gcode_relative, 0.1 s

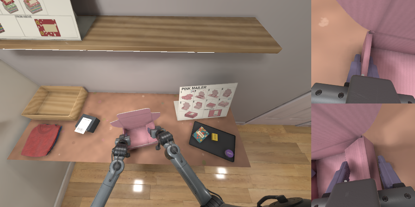R 461 -64 59, 58 21 -79, -5 -95 -29, 62. L 481 153 31, 64 -2 -77, -5 -100 -1, 13. Base. Camera 224 -18 877, 48 -13 -87, -27 -96 0

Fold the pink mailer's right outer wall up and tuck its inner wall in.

T1 G91 G1 X-0.3 Y-3.7 Z-9.1 A-3.2 B0.3 C0.5 S22.1
T2 G91 G1 X0.0 Y0.0 Z0.0 A0.0 B0.0 C0.0 S4.3
